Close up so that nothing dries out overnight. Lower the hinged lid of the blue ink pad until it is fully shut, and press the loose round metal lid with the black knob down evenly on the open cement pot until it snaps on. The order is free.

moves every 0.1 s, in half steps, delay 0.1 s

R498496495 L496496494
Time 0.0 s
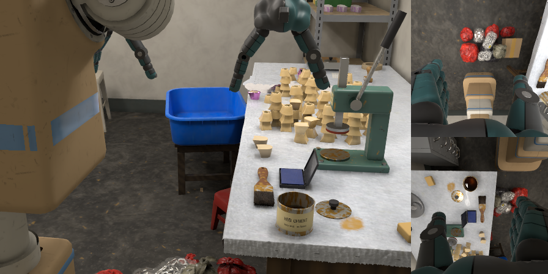C521 R541559500501600501401501513156t500404681i543593684m514593684r486593684l457593684e535449427 L437572581500600501599500486156t500597680i543407683m514407683r486407683l457407683e394525512

hold
R499494491 L496496494
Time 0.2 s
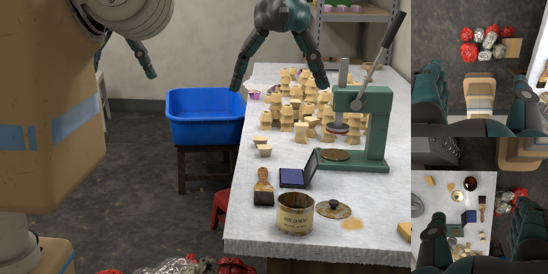C521 R541559500501600501401501513156t500404681i543593684m514593684r486593684l457593684e535449428 L437572581500600500599500486156t500597680i543407683m514407683r486407683l457407683e394524512

R504494491
R507492488502498501500
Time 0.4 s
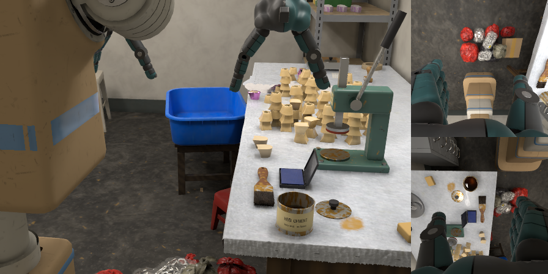C521 R541559500501600501401501513156t500404681i543593684m514593684r486593684l457593684e536449427 L437572581500600500599500486156t500597680i543407683m514407683r486407683l457407683e394524512

R510492487
R512494486502498501500
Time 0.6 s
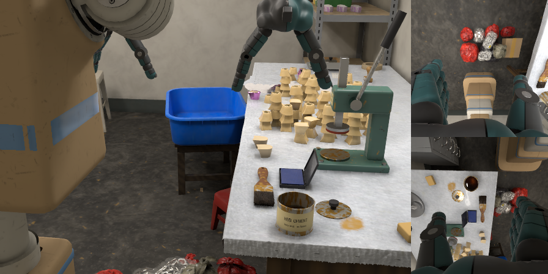C521 R543558499500600502401500512156t500404681i543593684m514593684r486593684l457593684e539452424 L437572581500600500599500486156t500597680i543407683m514407683r486407683l457407683e394524512

R515494485504498502500
R516494483
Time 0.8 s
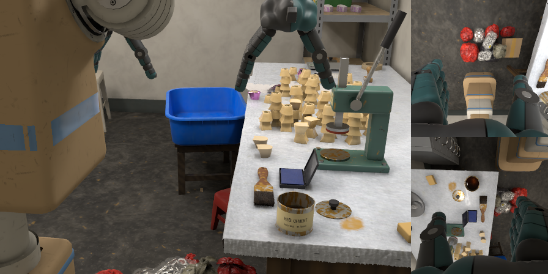C521 R544558498500600502401500512156t500404681i543593684m514593684r486593684l457593684e540453423 L437572581500600500599500486156t500597680i543407683m514407683r486407683l457407683e394524512

R518498482504498502500
R520502484
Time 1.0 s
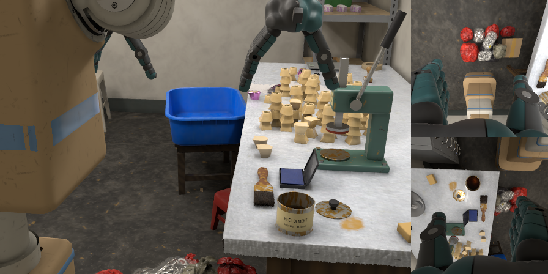C521 R547558497499600504401499511156t500404681i543593684m514593684r486593684l457593684e545458418 L438572581500600500599500486156t500597680i543407683m514407683r486407683l457407683e394524512

R520504484504498500500
R519506486505498498500
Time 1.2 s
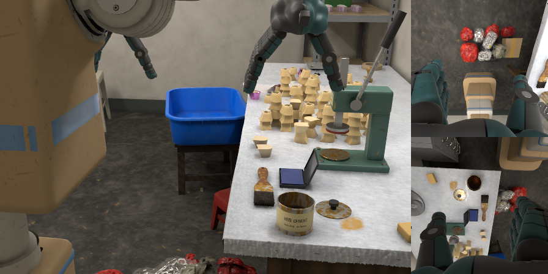C521 R549559497499600505401498510156t500404681i543593684m514593684r486593684l457593684e549464415 L438572581500600500599500486156t500597680i543407683m514407683r486407683l457407683e394524512

R520512489504498500500
R519514491505498498500e519554491
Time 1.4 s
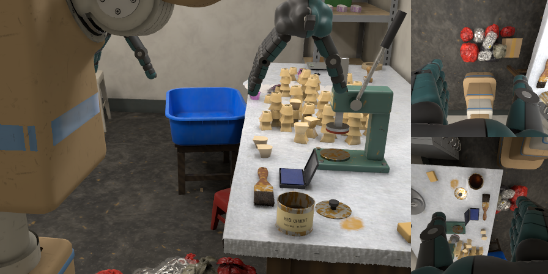C521 R551561497498600507400498509156t500404681i543593684m514593684r486593684l457593684e555474411 L438572581500600501599500486156t500597680i543407683m514407683r486407683l457407683e394524512

R512516496507498499500e530582486
R508520501508500497500e528594490
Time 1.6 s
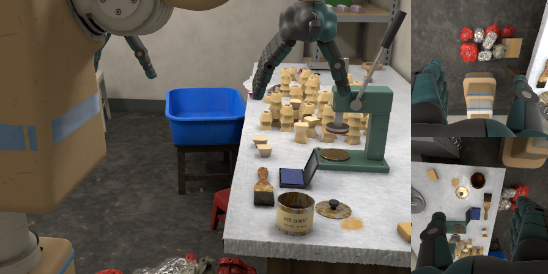C521 R553563498498600509400498508156t500404681i543593684m514593684r486593684l457593684e557479410 L437572581500600501599500486156t500597680i543407683m514407683r486407683l457407683e394524512

R504522506508500497500e525606497
R498522514510500498500
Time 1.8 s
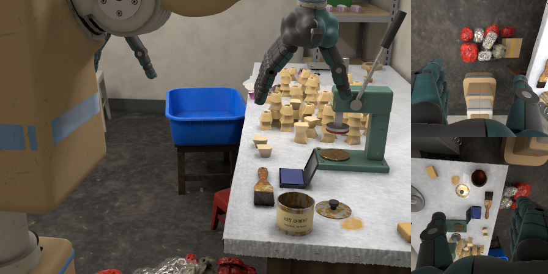C521 R555566499499599512400498509156t500404681i543593684m514593684r486593684l457593684e559487409 L437572581500600501599500486156t500597680i543407683m514407683r486407683l457407683e394524512

R495522522510502498500
R491522527507502499500
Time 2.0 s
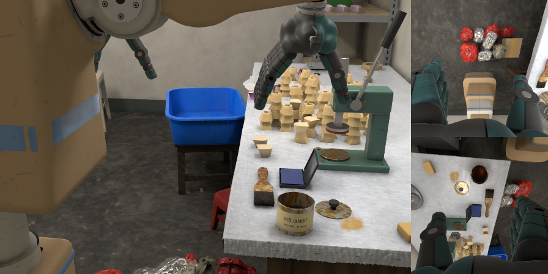C521 R555570503500599516400499509156t500404681i543593684m514593684r486593684l457593684e562502409 L437572581500600501599500486156t500597680i543407683m514407683r486407683l457407683e394524512

R486520529507502499500
R482518532507502499500
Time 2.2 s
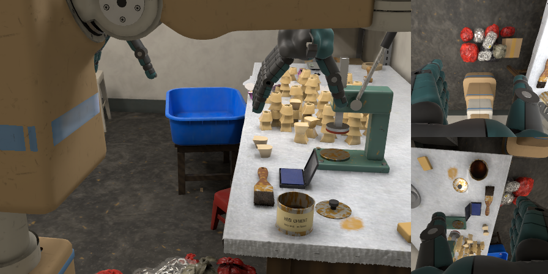C521 R554572506500598517400498509156t500404681i543593684m514593684r486593684l457593684e562508411 L437572581500600501599500486156t500597680i543407683m514407683r486407683l457407683e394524512

R478514532507502499500
R476512531505502498500
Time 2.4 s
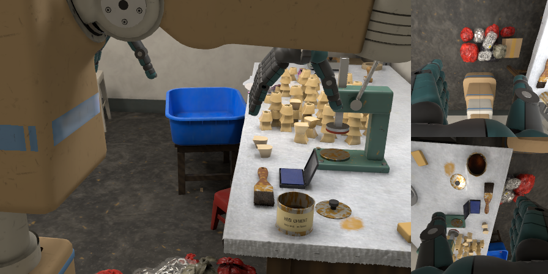C521 R552575510500598520401498510156t500404681i543593684m514593684r486593684l457593684e562518414 L437572581500600501599500486156t500597680i543407683m514407683r486407683l457407683e394524512

R477510529505502498500
R478508526505504498500
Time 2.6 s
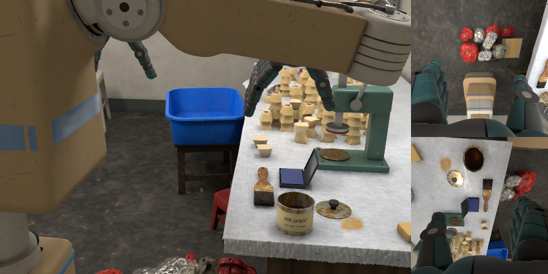C521 R550576514501598521401499511156t500404681i543593684m514593684r486593684l457593684e561527418 L437572581500600501599500486156t500597680i543407683m514407683r486407683l457407683e394525512

R480504522
R482502518504502500500
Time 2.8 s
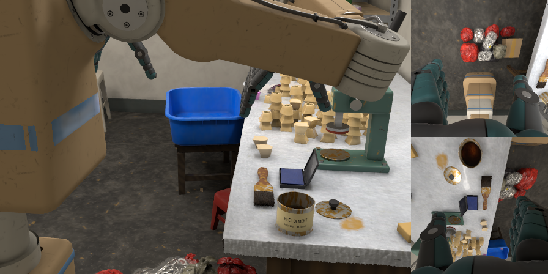C521 R547578517502597523401499513156t500404681i543593684m514593684r486593684l457593684e559534421 L437572581500600501599500486156t500597680i543407683m514407683r486407683l457407683e394525512

R486500514
R491498507
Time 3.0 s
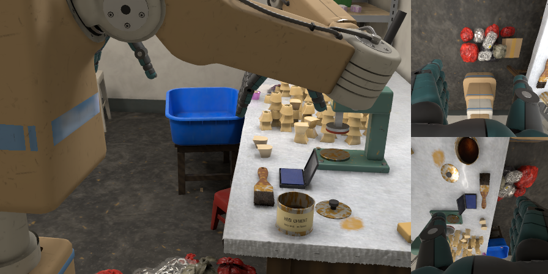C521 R546578519502597524401499513156t500404681i543593684m514593684r486593684l457593684e558538424 L437572581500600501599500486156t500597680i543407683m514407683r486407683l457407683e394525512

R493496501
R496496500
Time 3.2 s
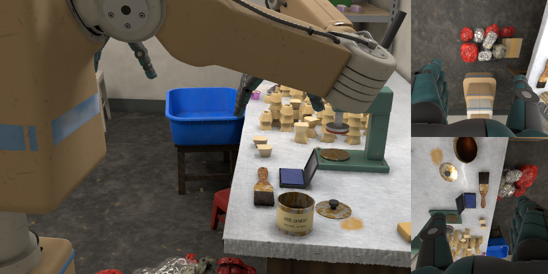C521 R545578520502597524401499513156t500404681i543593684m514593684r486593684l457593684e557540426 L437572581500600501599500486156t500597680i543407683m514407683r486407683l457407683e394525512

hold
hold
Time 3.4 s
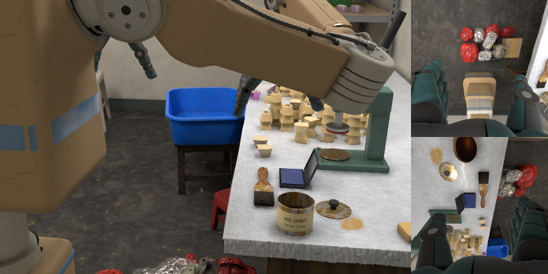C521 R545578520502597524401499513156t500404681i543593684m514593684r486593684l457593684e556540426 L437572581500600501599500486156t500597680i543407683m514407683r486407683l457407683e394525512

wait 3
R498492495
R497492492
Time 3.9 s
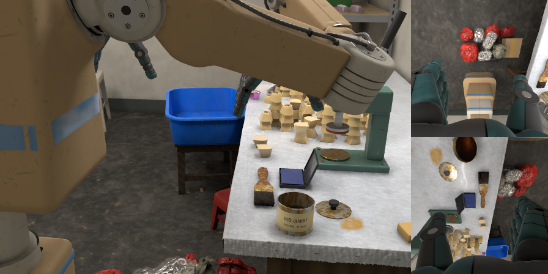C521 R545578520502597524401499513156t500404681i543593684m514593684r486593684l457593684e556540426 L437572581500600500599500486156t500597680i543407683m514407683r486407683l457407683e394524512

hold
hold
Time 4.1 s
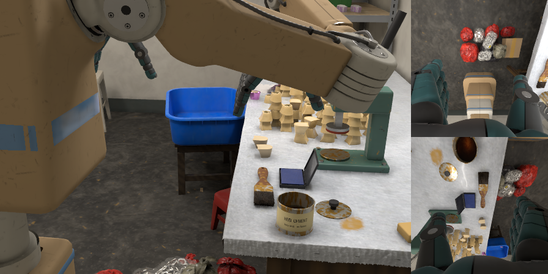C521 R545578519502597524401499513156t500404681i543593684m514593684r486593684l457593684e557539426 L437572581500600500599500486156t500597680i543407683m514407683r486407683l457407683e394524512

R514504512t500501500i500499500m500499500r500499500l500499500
R532514528497500501500t500506500i500494500m500494500r500494500l500494500
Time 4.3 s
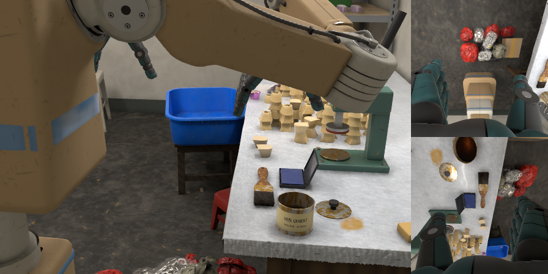C521 R545578520502597524401499513156t500404681i543593684m514593684r486593684l457593684e557539426 L437572581500600501599500486156t500597680i543407683m514407683r486407683l457407683e394524512

R545526538493500501500t500512500i500488500m500488500r500488500l500488500
R551532545492502499500i500489500m500489500r500489500l500489500 L496498494
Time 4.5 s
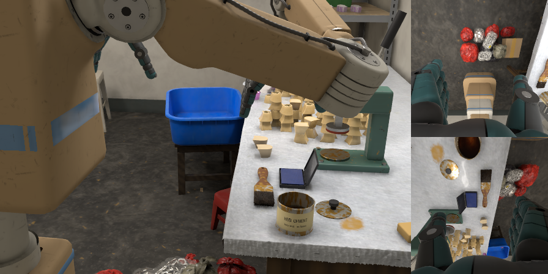C521 R550581524501597522401498513156t500407681i543590684m514590684r486590684l457590684e555542429 L437572581500600501599500486156t500597680i543407683m514407683r486407683l457407683e394524512

R554536548494502498500t500510499i500489500m500489500r500489500l500489500
R552540548494500498500t500509499i500489500m500489500r500489500l500489500
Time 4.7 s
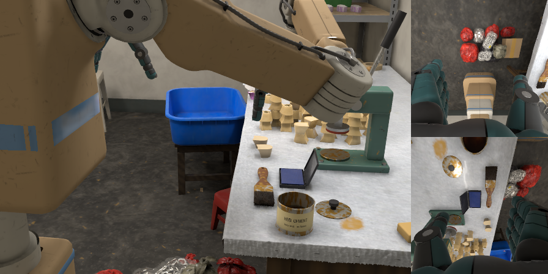C521 R558586531501598519401498514139t500415681i543580684m514580684r486580684l457580684e550548440 L438572582500600501599500486156t500597680i543407683m514407683r486407683l457407683e394525512

R551544545494500498500t500510499i500489499m500489499r500489499l500489499
R549546544494502498500t500510499i500490499m500490499r500490499l500490499
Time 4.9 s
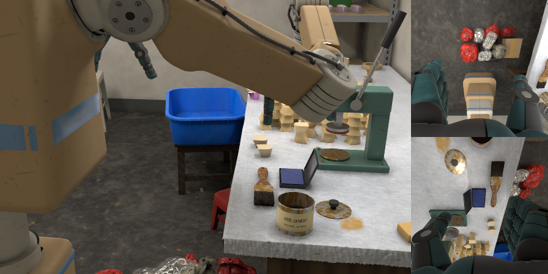C521 R562590535500599516401498513130t500419681i543575684m514575684r486575684l457575684e548549444 L438572581500600501599500486156t500597680i543407683m514407683r486407683l457407683e394525511

R547552543494502498500t500511500i500489500m500489500r500489500l500489500
R542558539494500498500t500511500i500488500m500488500r500488500l500488500
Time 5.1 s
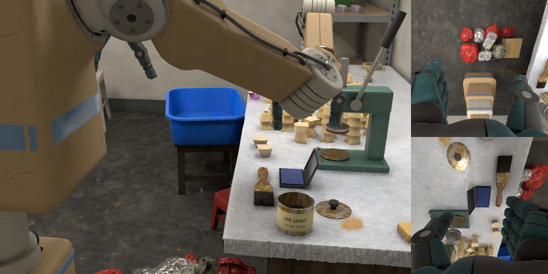C521 R568596540500599513401498514118t500425680i543569683m514569683r486569683l457569683e544550451 L437572581500600501599500486156t500597680i543407683m514407683r486407683l457407683e394525511

R533560529495500496500t500512500i500487500m500487500r500487500l500487500
R524558521495502496500t500512500i500488500m500488500r500488500l500488500
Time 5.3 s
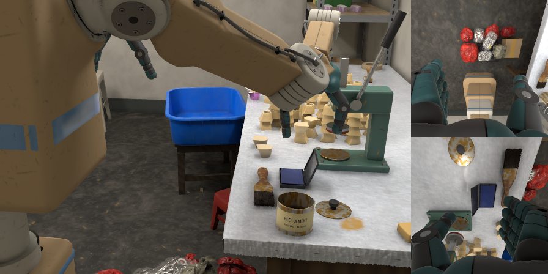C521 R573604544499599510401497513106t500430681i543562684m514562684r486562684l457562684e540549459 L437572582500600501599500486156t500597680i543407683m514407683r486407683l457407683e394525511

R513550510495502496500t500511500i500488500m500488500r500488500l500488500
R503536503t500512500i500488500m500488500r500488500l500488500
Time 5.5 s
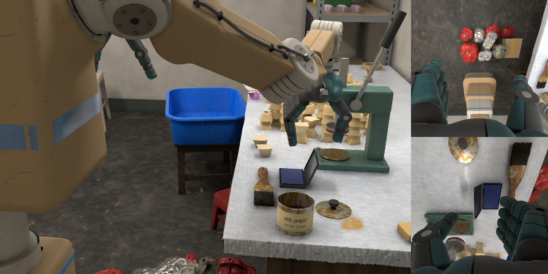C521 R575611546499600508401498514092t500436681i543555684m514555684r486555684l457555684e537548465 L437572582500600501599500486156t500597680i543407683m514407683r486407683l457407683e394525511

R499518497t500512500i500488500m500488500r500488500l500488500
Rt500512500i500488500m500488500r500488500l500488500
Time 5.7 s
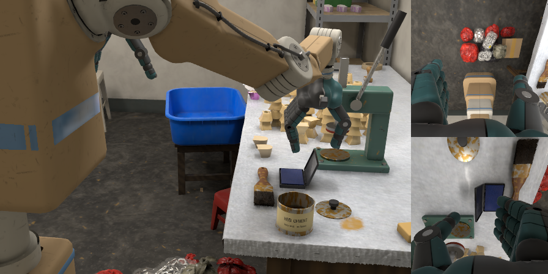C521 R575615546500600507401499514080t500442681i543548684m514548684r486548684l457548684e535547468 L437572582500600501599500486156t500597680i543407683m514407683r486407683l457407683e394525511

R498494495501500498500t500512500i500488500m500488500r500488500l500488500
Rt500512500i500495500m500495500r500495500l500495500
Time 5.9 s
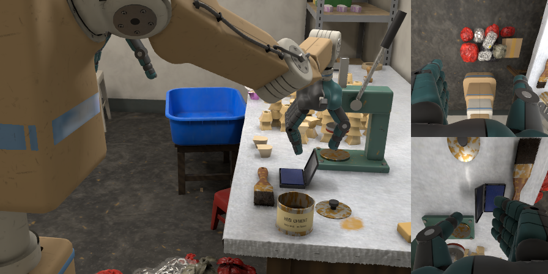C521 R576615546501600507401500514067t500448681i543541684m514541684r486541684l457541684e534548468 L437572581500600501599500486156t500597680i543407683m514407683r486407683l457407683e394525511

Rt500512500i500495500m500495500r500495500l500495500
Rt500503500
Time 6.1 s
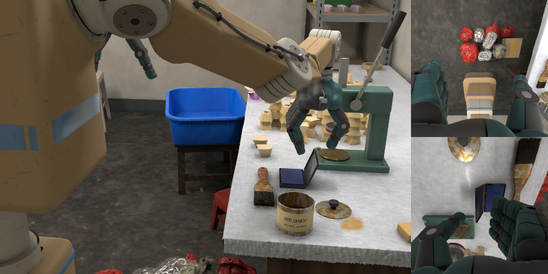C521 R576615546501600507401500514057t500454681i543537684m514537684r486537684l457537684e534548468 L437572581500600501599500486156t500597680i543407683m514407683r486407683l457407683e394525511

R497494497t500510498i500493499m500493499r500493499l500493499
R497496497t500504500i500499500m500499500r500499500l500499500
